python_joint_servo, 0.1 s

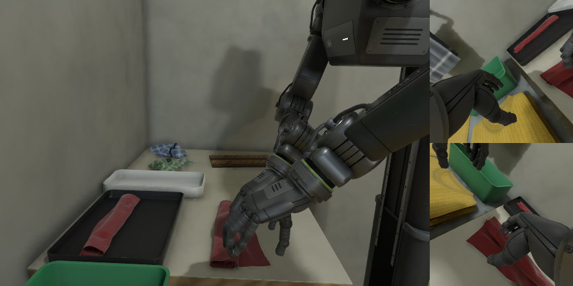R joints 19 1 -85 90 -16 -72 75, 296 164 59, 0 11 -99, 95 30 3, 54, tips 12 6 104, 18 72 105, 3 73 105, -10 73 102, -23 74 92. L joints -7 83 -57 127 -24 -45 108, 310 328 113, 11 -3 -99, -99 -7 -11, 60, tips 13 -3 104, 18 -76 105, 4 -76 105, -11 -77 102, -22 -75 92. Torso joints 934. Base. Camera 354 750 373, 5 -97 -24, -100 -6 2
right.servo_j([0.329, 0.020, -1.486, 1.574, -0.287, -1.258, 1.312])
right.gripper.move(0.054)
right.move_thumb(0.012, 0.006, 0.104)
right.move_index(0.018, 0.072, 0.105)
right.move_middle(0.003, 0.073, 0.105)
right.move_ring(-0.010, 0.073, 0.102)
right.move_little(-0.023, 0.074, 0.092)
left.servo_j([-0.121, 1.454, -0.986, 2.219, -0.421, -0.793, 1.882])
left.gripper.move(0.060)
left.move_thumb(0.013, -0.003, 0.104)
left.move_index(0.018, -0.076, 0.105)
left.move_middle(0.004, -0.076, 0.105)
left.move_ring(-0.011, -0.077, 0.102)
left.move_little(-0.022, -0.075, 0.092)
torso.move(0.934)
base.move(0.000, 0.000, 0.000)

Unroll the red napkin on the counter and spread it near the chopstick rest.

right.servo_j([0.329, 0.092, -1.468, 1.648, -0.306, -1.311, 1.341])
right.move_index(0.018, 0.073, 0.105)
right.move_middle(0.003, 0.072, 0.105)
left.servo_j([-0.068, 1.334, -0.993, 2.217, -0.323, -0.843, 1.712])
left.gripper.move(0.061)
left.move_little(-0.023, -0.077, 0.091)
